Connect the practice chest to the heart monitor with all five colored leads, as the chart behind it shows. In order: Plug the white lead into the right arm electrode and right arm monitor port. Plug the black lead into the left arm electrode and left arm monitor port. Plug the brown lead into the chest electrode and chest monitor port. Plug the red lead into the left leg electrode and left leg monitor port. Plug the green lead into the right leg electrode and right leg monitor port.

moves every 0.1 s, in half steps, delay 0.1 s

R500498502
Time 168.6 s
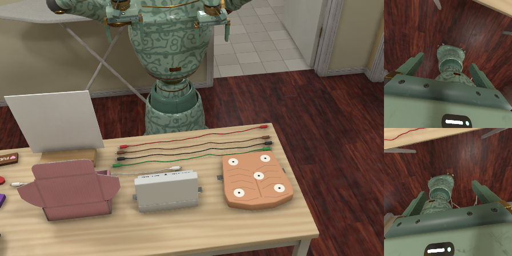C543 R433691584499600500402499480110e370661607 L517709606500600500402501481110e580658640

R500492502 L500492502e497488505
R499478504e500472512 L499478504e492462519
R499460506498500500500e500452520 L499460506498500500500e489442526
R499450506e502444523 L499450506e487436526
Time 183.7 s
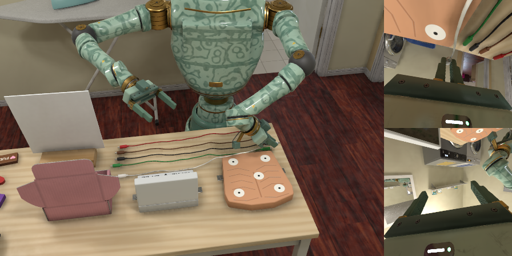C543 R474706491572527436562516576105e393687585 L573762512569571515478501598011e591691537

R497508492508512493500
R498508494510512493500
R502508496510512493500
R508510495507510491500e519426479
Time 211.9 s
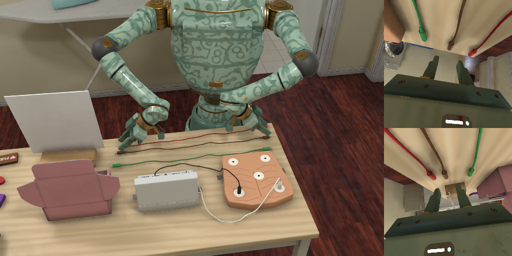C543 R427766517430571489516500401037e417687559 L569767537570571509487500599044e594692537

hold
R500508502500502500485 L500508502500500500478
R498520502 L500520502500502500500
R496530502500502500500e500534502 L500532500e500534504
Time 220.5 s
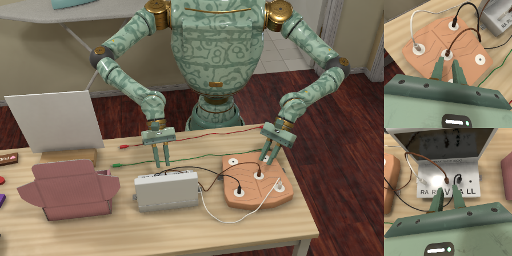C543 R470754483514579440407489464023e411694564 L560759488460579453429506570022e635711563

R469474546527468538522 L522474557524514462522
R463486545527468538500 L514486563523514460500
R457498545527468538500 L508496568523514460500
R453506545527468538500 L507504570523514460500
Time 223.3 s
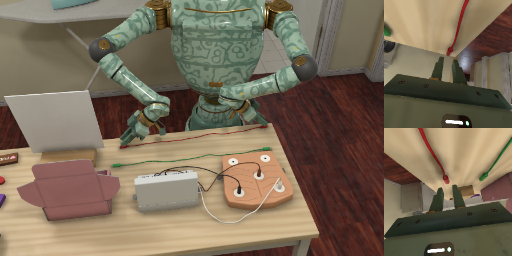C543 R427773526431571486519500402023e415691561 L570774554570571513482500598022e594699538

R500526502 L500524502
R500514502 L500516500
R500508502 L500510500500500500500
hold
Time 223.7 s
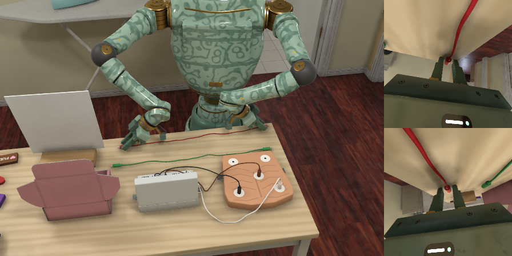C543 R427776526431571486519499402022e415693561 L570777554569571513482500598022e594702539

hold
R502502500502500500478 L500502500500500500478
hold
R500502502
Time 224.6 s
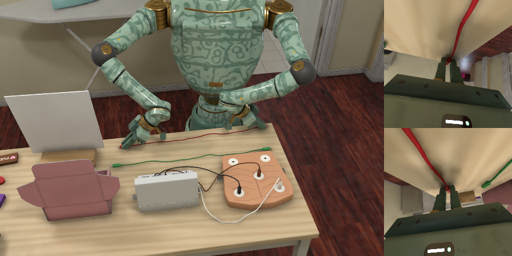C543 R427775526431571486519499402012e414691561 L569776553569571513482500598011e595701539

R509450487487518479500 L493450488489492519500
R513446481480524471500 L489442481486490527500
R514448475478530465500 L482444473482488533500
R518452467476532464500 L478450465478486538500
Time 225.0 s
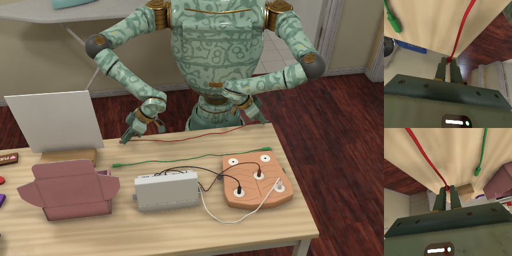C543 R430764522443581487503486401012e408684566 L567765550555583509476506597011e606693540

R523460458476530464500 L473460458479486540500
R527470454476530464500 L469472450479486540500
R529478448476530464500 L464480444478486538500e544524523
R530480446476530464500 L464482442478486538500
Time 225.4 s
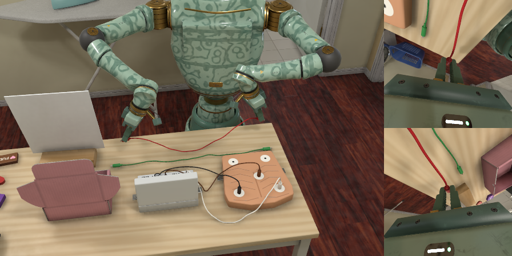C543 R435756513464591482473472408012e405682569 L561757540528596499462512592011e617693545

R530480444476530464500 L464482442479486540500
R530482444474532464500 L462482442477486540500
R530482446474532464500 L462484440477486540500
R530482444473530462500 L462484440477486540500
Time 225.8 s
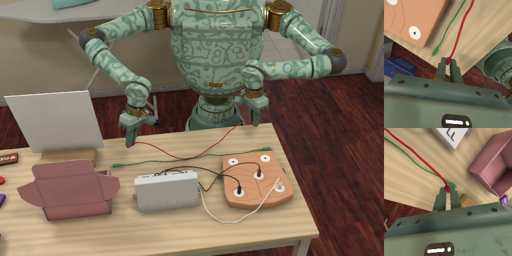C543 R442751500484594471445468423012e404684570 L553753527501599485449514585011e624699550

R528482444473530462500 L462482440477486540500
R528480444476530464500 L460482443479486540500
R528482444476530464500 L460484443479486540500
R528484442474530464500 L460488441477486540500
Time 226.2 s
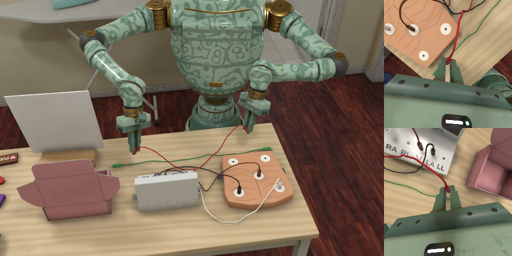C543 R448747488503590456421475444012e405687569 L544750514476591468437510577011e627706554

R526492442474532464500 L460496443477488540500
R526504440474532464500 L462510444478488538500
R524524446476528468500 L467530450482488531500
R521544457480522473500 L473550462487492523500
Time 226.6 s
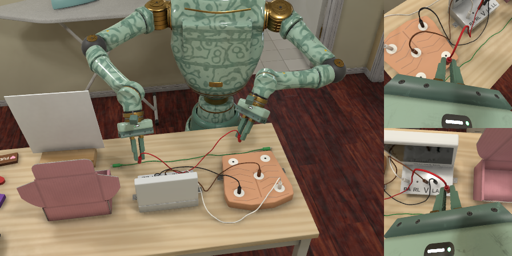C543 R453746475513578438406491468012e407693568 L536750501456575451428503569011e626716558

R514554473487514483500 L483558479493496514500
R508556493493506492500 L489554493496498506500
R502546504496502498500 L496542500
R500530506 L498524504
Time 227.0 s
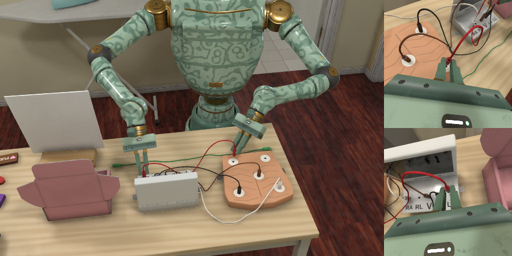C543 R456757470516571431403500477012e410702567 L533761497452569446426500567011e623723561

R500514504500500500500 L500512502
hold
hold
hold
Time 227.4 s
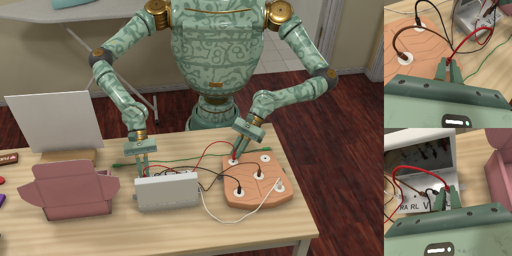C543 R456760470516570431403500477012e410703567 L533764497452569446426500567011e623724561

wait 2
R500504502 L498502504
R500508502 L496506506498500500500
R500510502 L498508504
R500508502 L500508502
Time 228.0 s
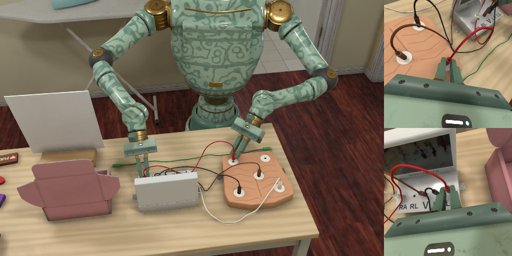C543 R456761470516571431403500477012e410703567 L533765498452569446426501567011e623725562

R500510502 L500508500
R500510502 L500510500
R500510502 L500510500
R500510502 L500510500
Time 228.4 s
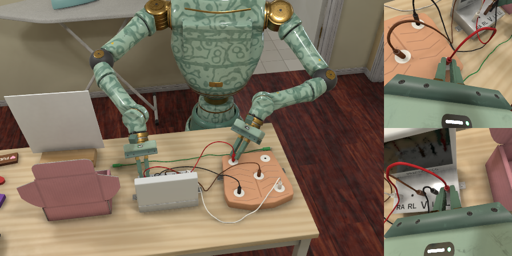C543 R455763470516570430403499477012e410705568 L533766498452568445426501567011e623726562

R500510502 L500510500
L498510500502500500500
hold
hold
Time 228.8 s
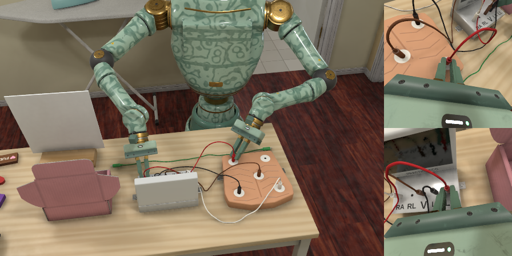C543 R455763470516570430403499477012e410705568 L533766498451568445426501567011e623726562

R500516500 L500516500
R500524500 L500522500
R500530500 L500530500
R500536502 L498536500
R500534502e508504493 L498532500
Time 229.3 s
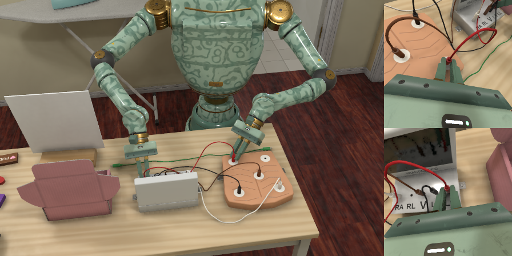C543 R455764470516569429403500477012e411706568 L533768498450566444426501567011e623727563

R500526502
R500514502 L500516500
R500502502 L500504502
R500500502 L500502502
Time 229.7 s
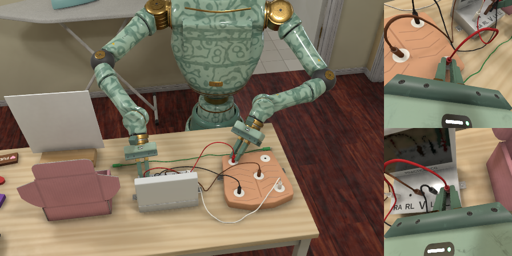C543 R455765470516569430403500477011e410705567 L533768497451567445426501567011e623727563

L500500502
hold
hold
hold
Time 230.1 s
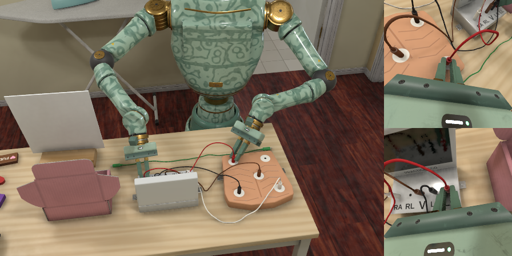C543 R455765470516570431403500477011e411705567 L533768497451568445426501567011e623727563

R502500502500500500511 L500500502500500500511
hold
hold
hold
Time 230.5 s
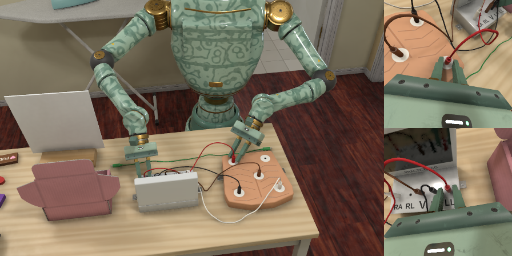C543 R456765470516570431403500477022e411705567 L533768498451568445426501567022e623727563

R498494504 L502496502
R497488510 L507490508
R493478520502498504500 L513480515502500498500
R490468531507494510500 L518472523504502494500
R488462535513486517500 L524468524509506483500
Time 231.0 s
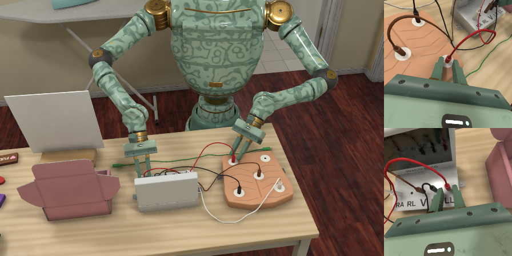C543 R455761473515571432403498476022e407702569 L535765500452569446426501567022e626724563

R486464535520476527500 L524470526514510473500
R484468535526470534500 L526470524518514467500
R484468533529468538500 L524472524522516462500
R484470533529468538522 L526474524523516458507
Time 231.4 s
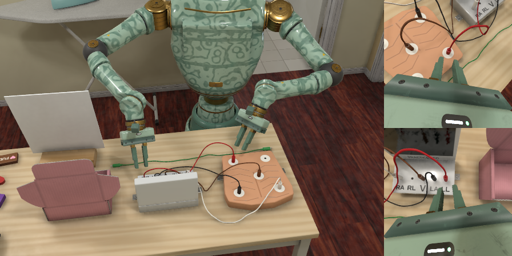C543 R451754481509583445411483458022e406692568 L540758505464583457432508573022e626714556

R482476531529468538500 L526474524523516458500
R476486528529468538500 L526480524523516458500
R470496524529466540500e523472478 L530488522523514458500
R465506522529466540500 L531498520523514458500
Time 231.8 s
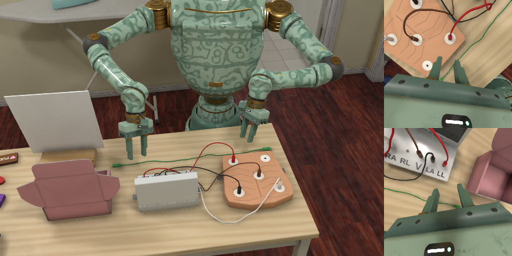C543 R447750487494593464431470434044e410685565 L546754510487596475445514582029e620703548

R463510520527468538500 L533506518523516458500
R463514518527468538500 L535512516521516458500
R463514518527470540500 L535514516521514458500
R465514518527470540500 L535514518521514458500
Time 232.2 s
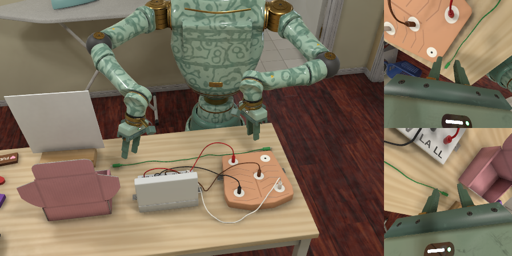C543 R439753491473594479459469414044e415684560 L554755514516598491459515590029e611696543

R465516518527468538500 L533514518521516458500
R465518518527468538500 L531518516521516458500
R469522520527468538500 L529522516521514458500
R473526520527470538500 L527528518521514460500
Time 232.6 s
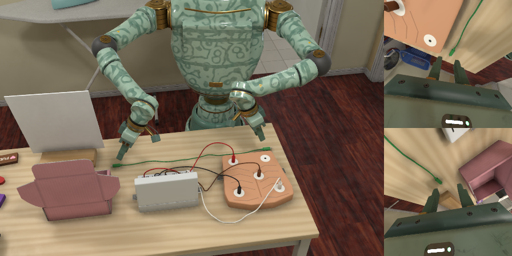C543 R431758495450586488489480403044e420686557 L561759517545589503474510596029e601693539

R473532522524472536500 L527532518520514463500
R477532522520476531500 L525532516516512469500
R481526517513484521500 L519526513513508477500
R489518513509490511500 L511516509507504487500
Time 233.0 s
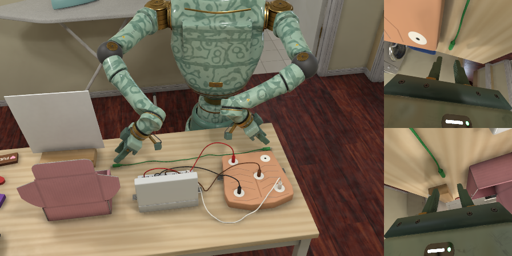C543 R426765500432573489512497401044e423691555 L567766520567574509484501599029e591695537

L504506506
hold
L500498502500500500500
R500500500
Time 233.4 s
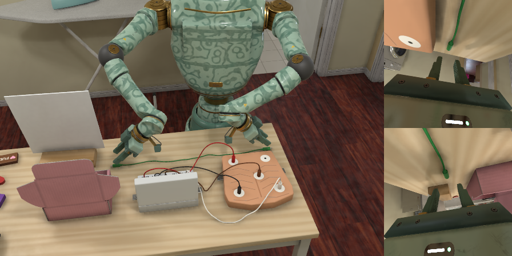C543 R425766501430571489515500401044e423691555 L568767521570571510486500599029e590695537

hold
R500504500500500500478 L500504500500500500493
R500512500 L502514500500502500500
R498524500 L502526500
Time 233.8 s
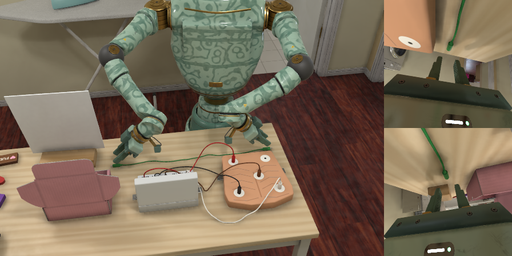C543 R424768500430571489515500401022e424693555 L568768521570571510486500599022e590696537

R498536498500502500500 L504536500
R500536500 L502536500500502500500e499538508
R500528500 L500530500
R500520502 L500520500
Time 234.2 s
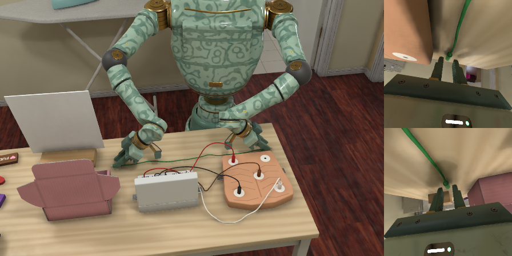C543 R424775500430571490514500401022e426697554 L568776521570571509487499599022e589704539

R500512502498500500500 L500512502
L500506502
R500504500
hold
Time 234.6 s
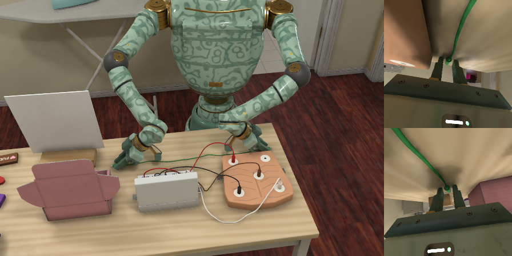C543 R424776500430570490514499401022e427699554 L568777521570571509488500599022e589705539

hold
R500504500502500500478 L500502500500500500478
hold
R500504502
hold
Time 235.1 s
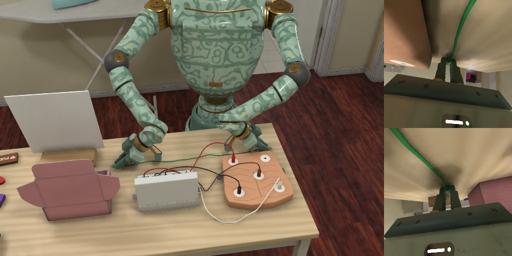C543 R424776500430570490514500401011e427699554 L568777521570570509487500599011e589705539

R500500502500500498500 L502500500
R500492502e496486498 L502494500
R504476502498504494500 L500482500498498504500
R510456497491510489500 L500470498495496510500
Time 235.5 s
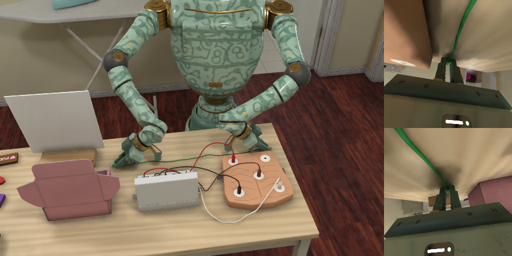C543 R424774500431572490513499401011e426696554 L568776521569571509487500599011e590703539

R518446495485518479500 L498464494491494517500
R523442490480524471500 L497464488486490525500
R531444488478528465500 L497466484482486533500
R539450485476530464500 L499466484482486535500
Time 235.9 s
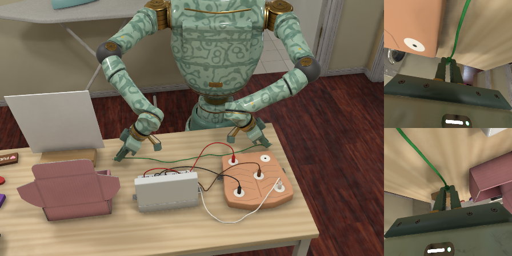C543 R430762498445583489495484401011e420688557 L567768518555584506479507598011e601698540

R547458481474532464500 L497466484482486535500
R551466479474530464500 L497468484480486537500e568504528
R556470474476530464500 L497468484480486537500e568508532
R558472474476530464500 L497466488480486537500e562506532
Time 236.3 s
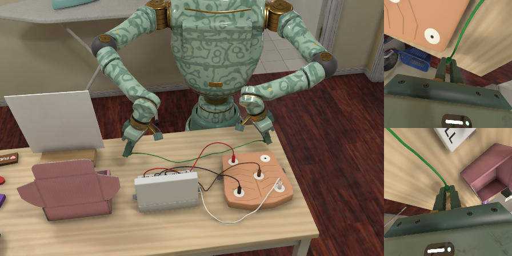C543 R443753492469593482462470412011e418684558 L566760514526596496464514592011e616698545

R560474474474530464500 L497466488480486535500e560506534
R560474474474530464500 L497464490482486535500
R560474474473530462500 L497464492482486537500
R560474474473530462500 L497464492480486537500
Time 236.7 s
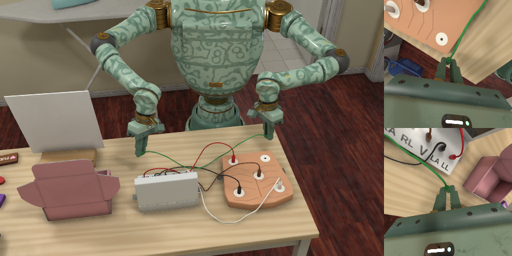C543 R454748487488595470438469428011e416683559 L566754512503599485452515587011e629699553

R560474474474530464500 L495466490480486537500
R560472474474530464500 L495472488480488537500
R560476474474530464500 L495486482480488535500
R560480474474530464500 L494500476480486535500
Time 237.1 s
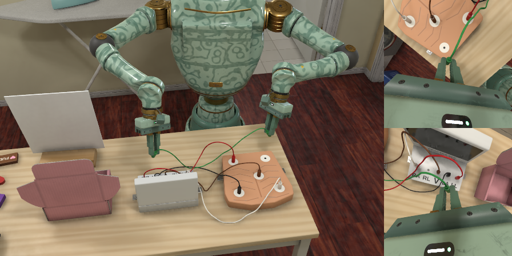C543 R467742481505588453416478450011e416685559 L565748509479593470440512579011e638702563

R559494478474530466500 L492512472480486537500
R557514484474528466500 L492520470480486537500
R547538487476524470500 L492530474482486535500
R533558488482520477500e514552497 L495540480484488531500
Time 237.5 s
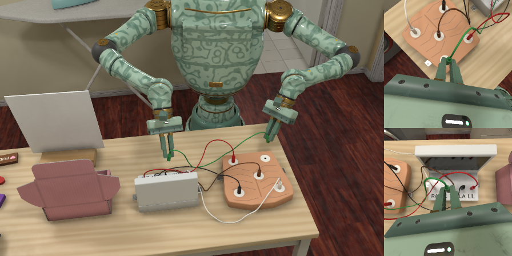C543 R479745477514575436404494472011e417692559 L563753503460579454430505571010e643708571

R521566487489512485500e518548497 L497546488486490525500
R509562487493506492500e516542499 L500546496489494519500
R504548494 L498538502495496510500
R500528498 L500522502498498504500
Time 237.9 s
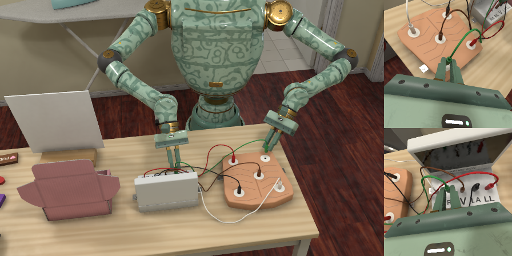C543 R482758474516571431403500478011e421701558 L563762502451569446426500567011e644714577

R498512498 L500508502
L500502500
hold
hold
hold
